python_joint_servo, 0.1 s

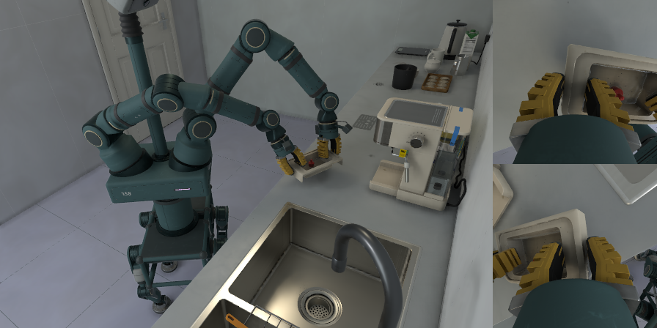R joints -67 76 24 71 112 -40 101, 208 517 878, 30 46 -84, 44 -84 -31, 32. L joints 105 13 21 109 15 36 110, 135 658 880, 26 6 -96, 46 -89 7, 30. Torso joints 19. Camera 1173 344 1550, -83 0 -55, 4 100 -7
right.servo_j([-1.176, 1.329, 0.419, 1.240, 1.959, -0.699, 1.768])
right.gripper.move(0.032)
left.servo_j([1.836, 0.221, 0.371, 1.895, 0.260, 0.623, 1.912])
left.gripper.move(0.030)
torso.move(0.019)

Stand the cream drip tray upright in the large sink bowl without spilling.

right.servo_j([-1.140, 1.293, 0.373, 1.280, 1.974, -0.667, 1.781])
right.gripper.move(0.027)
left.servo_j([1.741, 0.212, 0.377, 1.910, 0.207, 0.614, 1.996])
left.gripper.move(0.026)
torso.move(0.018)
